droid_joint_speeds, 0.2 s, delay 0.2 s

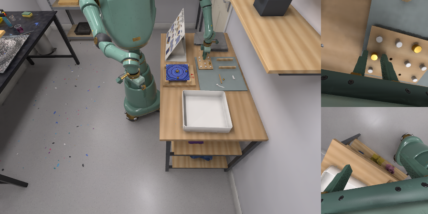R joints 65 3 -32 45 75 -128 -51, 598 -153 1058, 0 0 -100, -89 -45 0, 110. L joints 43 77 -93 80 98 -44 -95, 271 548 835, -1 -1 -100, 92 -38 -1, 30. Torso joints 471. Base. Camera 1249 -270 1797, -54 22 -82, 39 92 -2

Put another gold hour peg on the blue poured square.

[0.01, 0.00, 0.00, -0.02, -0.01, 0.01, -0.01, 0.00, -0.01, 0.00, 0.01, -0.01, 0.02, -0.01, -0.02, 0.93, 0.000, 0.000, 0.000, 0.00]
